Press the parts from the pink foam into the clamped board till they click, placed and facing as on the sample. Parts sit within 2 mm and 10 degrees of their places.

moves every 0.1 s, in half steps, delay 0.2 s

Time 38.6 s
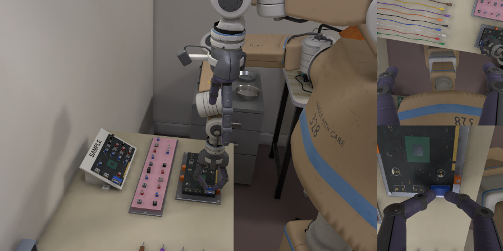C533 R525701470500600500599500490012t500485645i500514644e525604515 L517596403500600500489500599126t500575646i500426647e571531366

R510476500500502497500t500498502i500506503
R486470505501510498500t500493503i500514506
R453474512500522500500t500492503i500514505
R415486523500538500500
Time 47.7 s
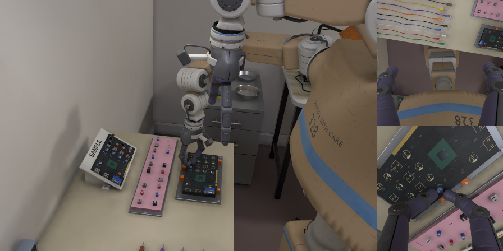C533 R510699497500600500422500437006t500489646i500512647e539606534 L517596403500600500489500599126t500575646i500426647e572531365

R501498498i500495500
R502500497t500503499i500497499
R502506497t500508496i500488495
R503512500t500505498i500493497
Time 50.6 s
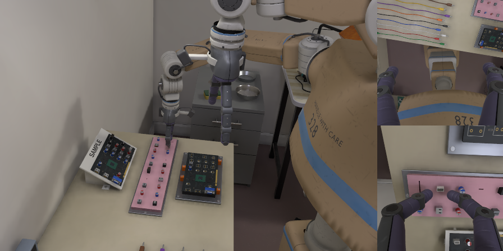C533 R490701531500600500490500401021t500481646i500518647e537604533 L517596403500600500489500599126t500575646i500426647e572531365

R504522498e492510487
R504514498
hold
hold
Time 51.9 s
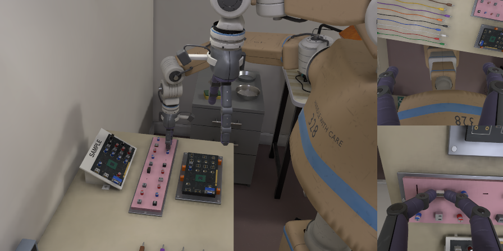C533 R490706531500600500490500401010t500487647i500513647e536606531 L517596403500600500489500599126t500575646i500426647e572531365

Rt500509496i500487494
Ri500488495
hold
R504492498t500508497
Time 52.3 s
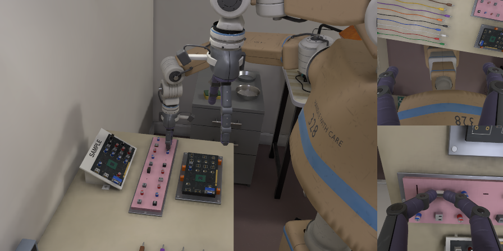C533 R490706531500600500490500401008t500487646i500512646e536606531 L517596403500600500489500599126t500575646i500426647e572531365

R504482498
R504466498
R513460492
R532462487
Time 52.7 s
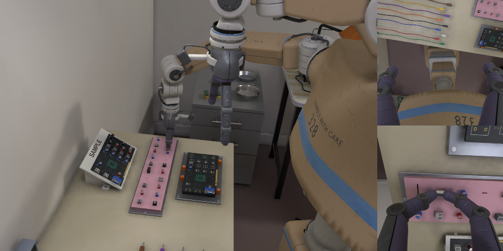C533 R490704531500600500490500401008t500487646i500512646e537605532 L517596403500600500489500599126t500575646i500426647e572531365

R557472478
R581484469
R597494461
R603498460
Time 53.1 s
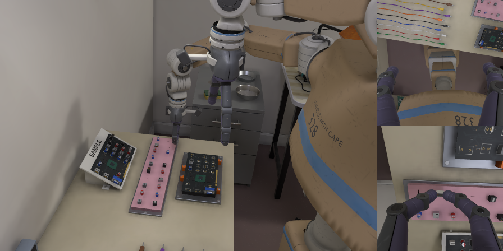C533 R498698528500600500490500401008t500487646i500512646e542601538 L517596403500600500489500599126t500575646i500426647e572531365

R600496460
R603498460
R591500463
R572500472
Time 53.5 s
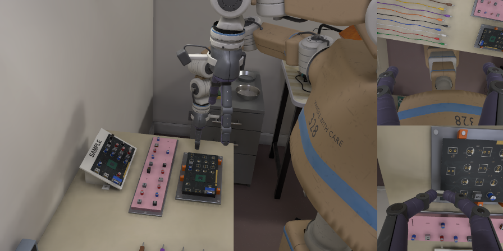C533 R516698521499600501490501401008t500487646i500512646e554600547 L517596403500600500489500599126t500575646i500426647e572531365

R544504481
R522514491
R508516496
R501512498
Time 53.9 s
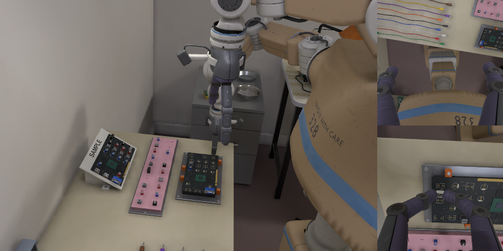C533 R531699516500600500490500401008t500487646i500512646e561601550 L517596403500600500489500599126t500575646i500426647e572531365

R501506498
hold
R502500497
hold
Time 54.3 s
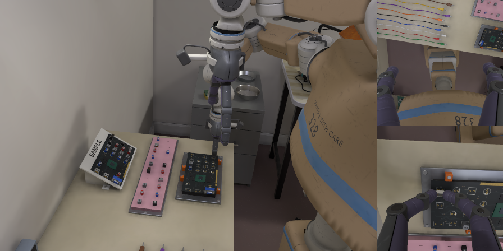C533 R532702516500600500490500401008t500487646i500512646e560602550 L517596403500600500489500599126t500575646i500426647e572531365

R501498498
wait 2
R501498498
R501500498
R502502497
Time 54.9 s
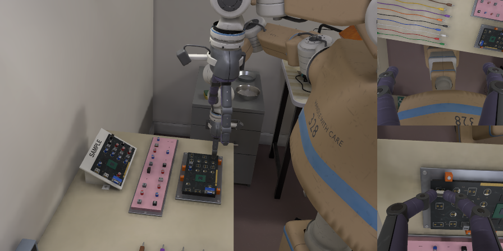C533 R531702516500600500490500401008t500487646i500512646e560602550 L517596403500600500489500599126t500575646i500426647e572531365

R504502498
R503502500
hold
hold
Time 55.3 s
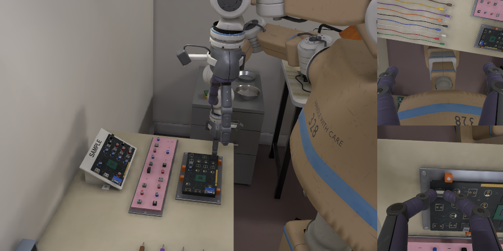C533 R532703515500600500490500401008t500487646i500512646e560602549 L517596403500600500489500599126t500575646i500426647e572531365

hold
Rt500504498i500494498
Rt500501500i500499500
Rt500498500i500502500
Rt500497500i500503500
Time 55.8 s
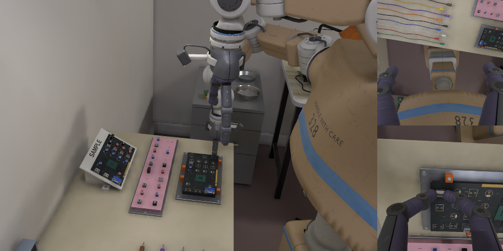C533 R531703516500600500490500401008t500487646i500512646e560603549 L517596403500600500489500599126t500575646i500426647e572531365

hold
hold
Rt500499500i500501500
Rt500499500i500501500
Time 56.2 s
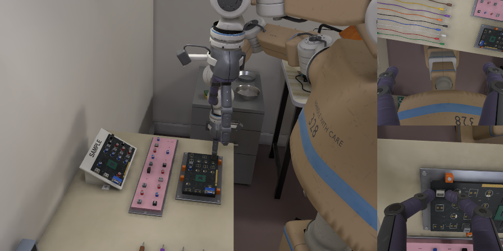C533 R531703516500600500490500401014t500484646i500515646e560603549 L517596403500600500489500599126t500575646i500426647e572531365

R502490497t500499500i500501500
R502480497i500501500
R501478498t500504500i500495500
R501484498i500495500
Rt500504500e496492499
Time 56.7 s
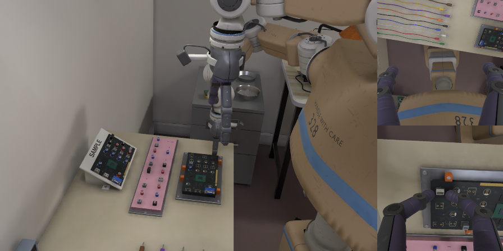C533 R531701516500600500490500401016t500483646i500516646e560602550 L517596403500600500489500599126t500575646i500426647e572531365

Rt500504500i500495500
R501498498t500504500i500495500
R502500497t500504500i500495500
R502504497t500504500i500495500
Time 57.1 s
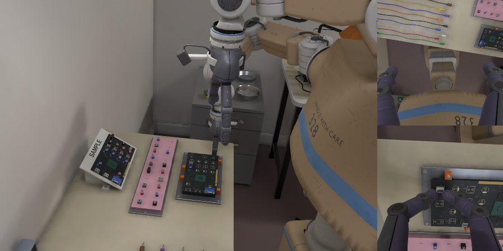C533 R531700516500600500490500401005t500489646i500510647e560600550 L517596403500600500489500599126t500575646i500426647e572531365

R501510498t500504500
R503514500t500502499i500496498
R503516500t500503499i500494498
R504516501t500506497i500491497
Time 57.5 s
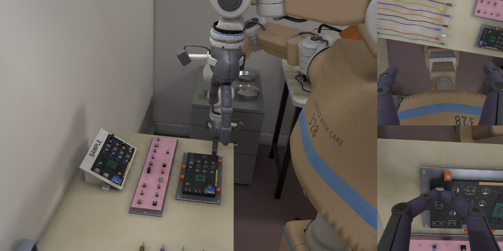C533 R531702515500600500490500401000t500492646i500506646e559601549 L517596403500600500489500599126t500575646i500426647e572531365

R503516502t500512495i500483493
Rt500517492i500477489
Ri500478489
hold
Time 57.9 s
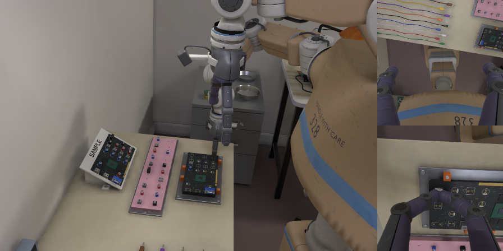C533 R531702515500600500490500401000t500493645i500504645e559601549 L517596403500600500489500599126t500575646i500426647e571531366

R503504502t500513494i500481491
R503484502t500504497i500494497
R492472497t500491500i500510501
R471470485t500485501i500517502
R443480472
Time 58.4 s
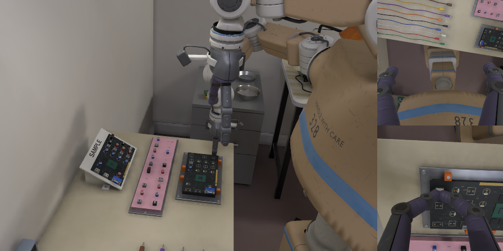C533 R531701516500600500490500401000t500493645i500504645e560601550 L517596403500600500489500599126t500575646i500426647e571531366

R413490462i500511501
R396496459
R391496458
R393496459e422504428
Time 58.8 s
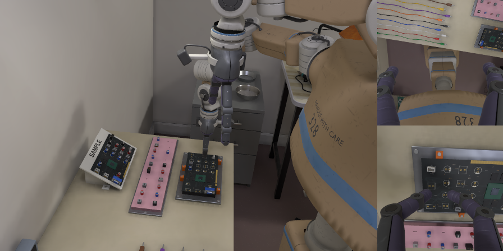C533 R523698512500600500490500401023t500479646i500519647e551601545 L517596403500600500489500599126t500575646i500426647e572531365

R394496458e423502419
R396498459e429502411
R391502458
R402508464
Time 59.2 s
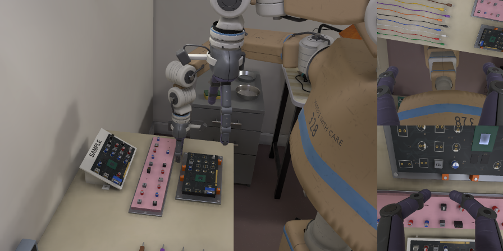C533 R497698503501600500490500401027t500478646i500522647e535602530 L517596403500600500489500599126t500575646i500426647e572530365

R423514469
R453514482
R482506494
hold
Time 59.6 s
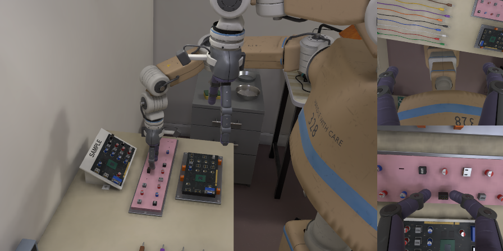C533 R477700495501600499490500401027t500478646i500522647e523605509 L517596403500600500489500599126t500575646i500426647e572530365

hold
hold
hold
hold
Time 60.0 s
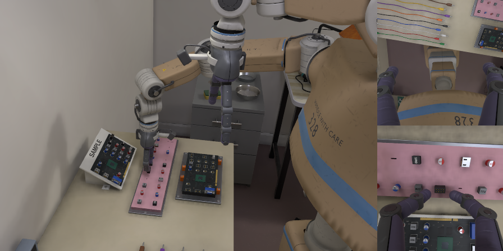C533 R474701494500600500490500400027t500478646i500522647e521606504 L517596403500600500489500599126t500575646i500426647e572530365

hold
hold
R506506499
R506514499
R507516498
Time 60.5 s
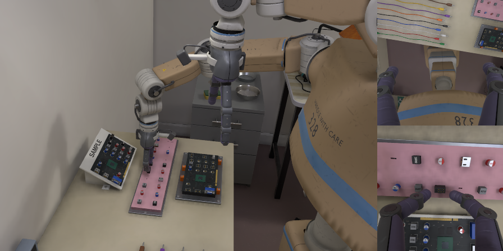C533 R474701494500600500490500401027t500478646i500522647e521606505 L517596403500600500489500599126t500575646i500426647e572530365

R505512496
hold
hold
R506496499
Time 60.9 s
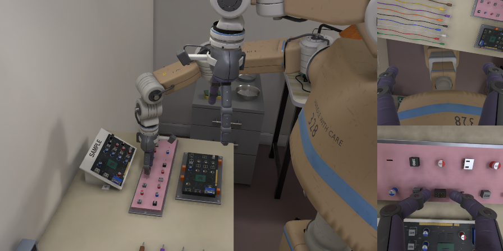C533 R475705494500600500490500401027t500478646i500522647e522608503 L517596403500600500489500599126t500575646i500426647e572530365

Rt500506500i500495500
hold
Rt500506500i500495500
Rt500506500i500495500
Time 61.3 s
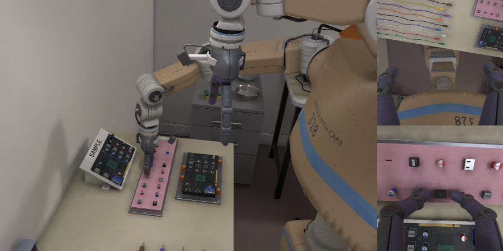C533 R475705494500600500490500401025t500479646i500521647e522609503 L517596403500600500489500599126t500575646i500426647e572530365

Rt500501500i500495500
Rt500506497i500492497
R504496498t500512494i500483492
Rt500518491i500477488
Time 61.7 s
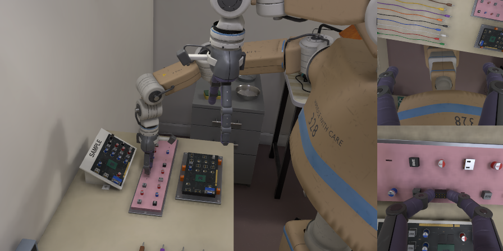C533 R475705494500600500490500401016t500484647i500517647e522609503 L517596403500600500489500599126t500575646i500426647e572530365

R504486498t500516493i500477489
R504466498t500516493
R514456505
R532464517
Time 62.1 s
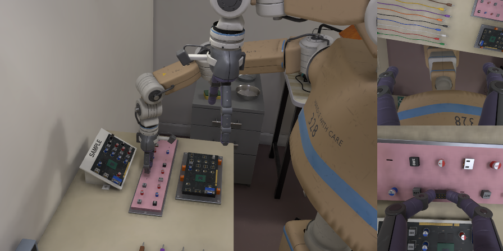C533 R475704494500600500490500401013t500486646i500515646e522608503 L517596403500600500489500599126t500575646i500426647e572530365

R555476529
R576488542
R589494552
R592498554
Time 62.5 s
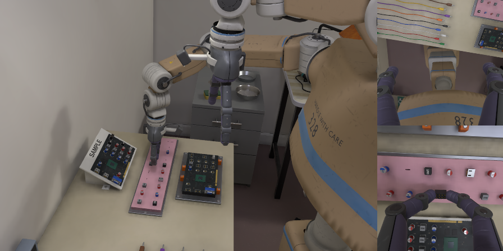C533 R482698499500600500490500401013t500486646i500515646e525604515 L517596403500600500489500599126t500575646i500426647e572530365

R591496552e560486576
R591498552e562486567
R582498547e562490557
R567496538e551494541
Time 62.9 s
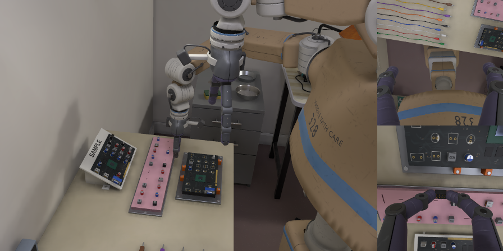C533 R500698510499600500490500401013t500486646i500515646e538602534 L517596403500600500489500599126t500575646i500426647e572531365

R540502523e529500522
R520512510e512510507
R506516502e501512498
R501510498e492504494
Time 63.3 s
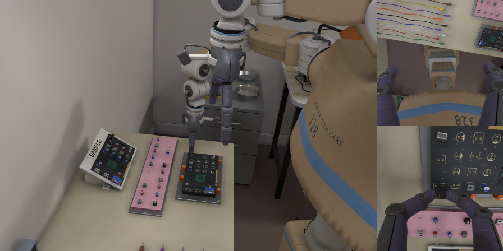C533 R511699518500600500490500401013t500486646i500515646e549600543 L517596403500600500489500599126t500575646i500426647e572531365

R502506497e494504495
R502502497
hold
hold
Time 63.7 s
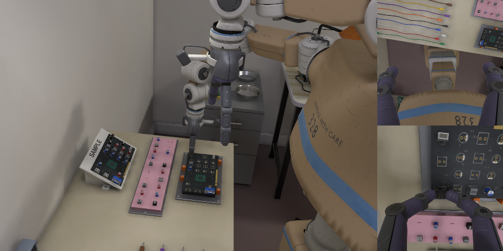C533 R512701518500600500490500401013t500486646i500515646e549602543 L517596403500600500489500599126t500575646i500426647e572531365

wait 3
R503498500
R502500501
R503502500
R501504498
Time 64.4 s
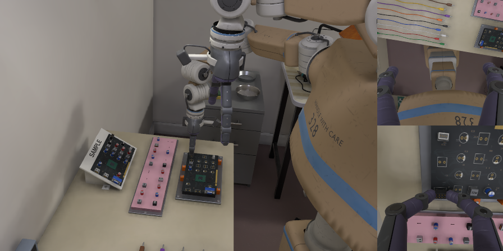C533 R512702518500600500490500401013t500486646i500515646e549602543 L517596403500600500489500599126t500575646i500426647e572531365

R501502498
hold
hold
hold
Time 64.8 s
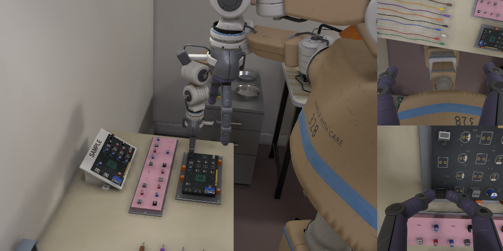C533 R511703518500600500490500401013t500486646i500515646e548603543 L517596403500600500489500599126t500575646i500426647e572531365

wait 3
R501496498
hold
hold
Rt500508497i500488495
Rt500499500i500499500
Rt500498500i500502500
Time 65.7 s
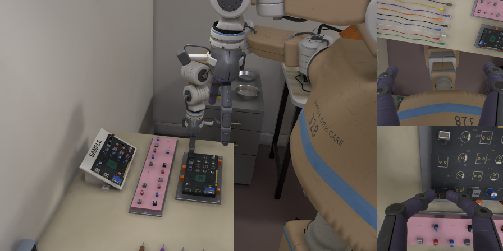C533 R511703518500600500490500401013t500486646i500516646e548603543 L517596403500600500489500599126t500575646i500426647e572531365

Rt500497500i500503500
hold
hold
Rt500498500
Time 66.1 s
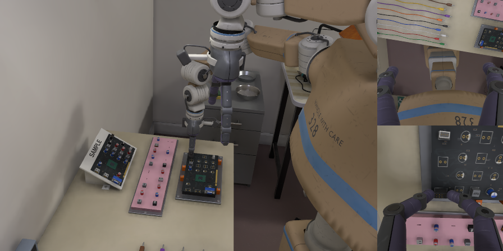C533 R511703518500600500490500401018t500483646i500518646e548603543 L517596403500600500489500599126t500575646i500426647e572531365

Rt500498500
R501490498t500498500
R501478498
R502474497t500505500i500496500
R505482496t500505500
R502490497t500505500i500496500
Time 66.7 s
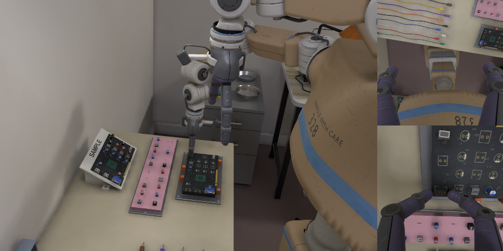C533 R511701518500600500490500401023t500480646i500519646e549602543 L517596403500600500489500599126t500575646i500426647e572531365

Rt500505500i500496500
Rt500505500i500496500
Rt500505500i500496500
R504498498t500505500i500495500
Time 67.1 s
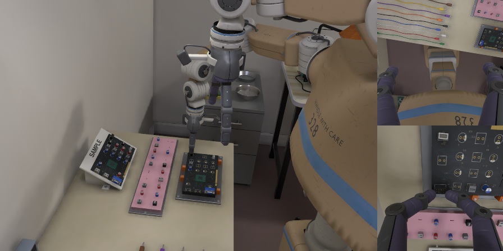C533 R511699518500600500490500401013t500485646i500515646e549601543 L517596403500600500489500599126t500575646i500426647e572531365

R504500498t500505500i500496500
R501506498t500504500i500495500
R501512498i500495500
R501516498i500495500
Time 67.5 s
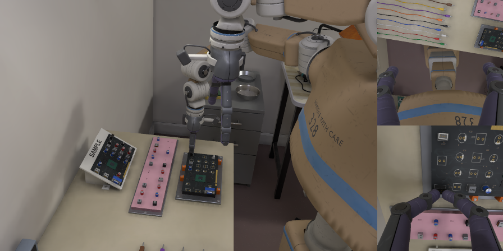C533 R511699518500600500490500401001t500493646i500510646e549601543 L517596403500600500489500599126t500575646i500426647e572531365

R504524498t500504498i500494497
R503526500t500511495i500485493
Rt500517492i500478488
R504524498i500478489
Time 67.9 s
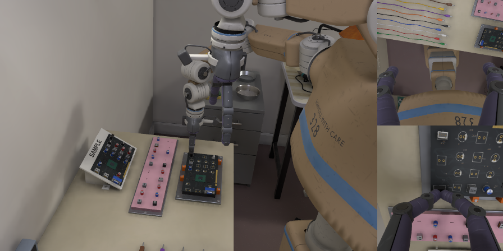C533 R511701518500600500490500401000t500494646i500508646e548602543 L517596403500600500489500599126t500575646i500426647e571531365

hold
hold
R504502495t500512495i500481491
R500484497t500503498i500491496
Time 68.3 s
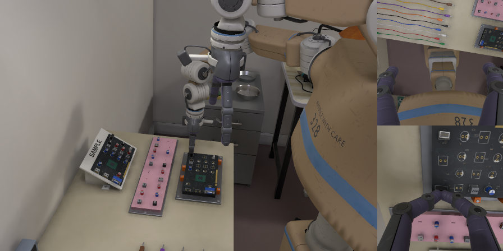C533 R511701518500600501490501401000t500496644i500506645e548602543 L517596403500600500489500599126t500575646i500426647e571531366

R481476506t500489501i500507501
R461476515t500485501i500513501
R432484527t500488501
R411494538i500508501
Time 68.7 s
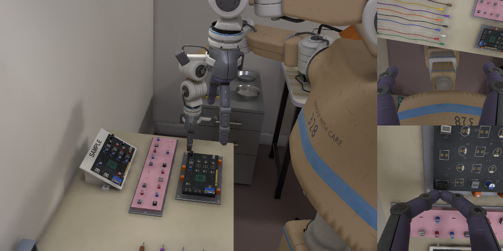C533 R508699519500600500490500401002t500490645i500508645e548601543 L516596403500600500489500599126t500575646i500426647e571531366

R399500544
R401506545e421512412
R419512537e423522399
R439512527e436538392
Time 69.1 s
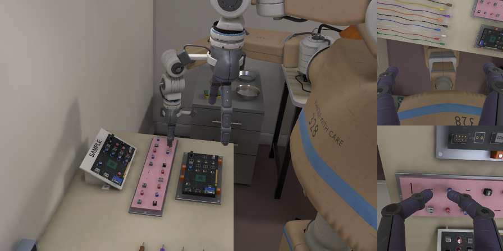C533 R489699527501600499490499401021t500481646i500518647e538602534 L517596403500600500489500599126t500575646i500426647e572531365

R468506513e462532424
R489498502
hold
hold
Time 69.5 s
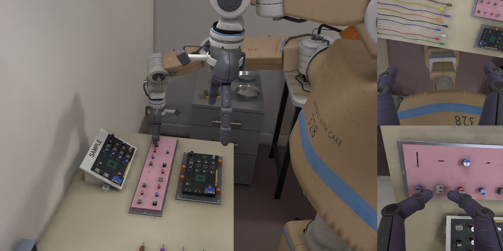C533 R478701532501600499490499401021t500481646i500518647e526607515 L517596403500600500489500599126t500575646i500426647e572531365

hold
hold
R508496496
hold
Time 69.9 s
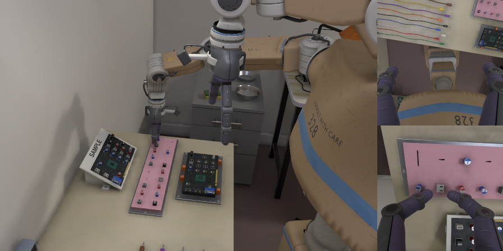C533 R478701532500600500490500401021t500481646i500518647e526608515 L517596403500600500489500599126t500575646i500426647e572531365

hold
hold
R508508496
R508520496
R508520496
